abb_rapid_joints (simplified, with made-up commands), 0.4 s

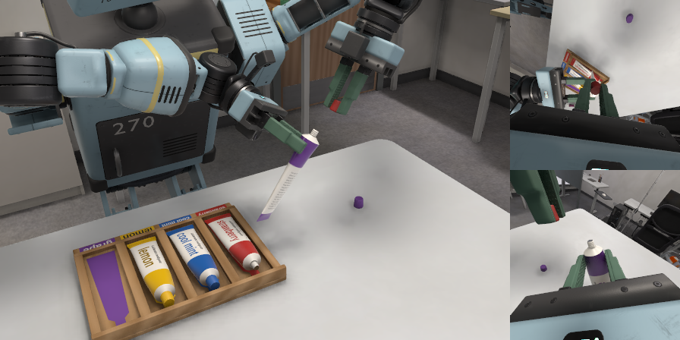R joints 141 1 -101 109 -143 73 -110, 514 148 178, 84 39 -37, 54 -69 49, 36. L joints -14 131 57 94 143 -77 147, 497 225 228, -1 -48 -88, 93 33 -19, 17. Torso joints 383. Base. Camera 1117 -204 553, -78 35 -51, 43 90 -5
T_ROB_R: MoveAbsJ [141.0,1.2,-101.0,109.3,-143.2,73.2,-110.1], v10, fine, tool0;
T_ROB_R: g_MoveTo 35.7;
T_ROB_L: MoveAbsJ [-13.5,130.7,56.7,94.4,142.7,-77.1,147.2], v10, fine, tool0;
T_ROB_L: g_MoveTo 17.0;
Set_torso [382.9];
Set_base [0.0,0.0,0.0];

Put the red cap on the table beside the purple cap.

T_ROB_R: MoveAbsJ [141.1,1.2,-101.0,109.4,-143.2,73.3,-110.2], v10, fine, tool0;
T_ROB_R: g_MoveTo 29.7;
T_ROB_L: MoveAbsJ [-10.7,127.5,48.1,108.5,127.6,-75.2,148.0], v300, fine, tool0;
T_ROB_L: g_MoveTo 9.6;
Set_base [-0.1,0.0,0.0];
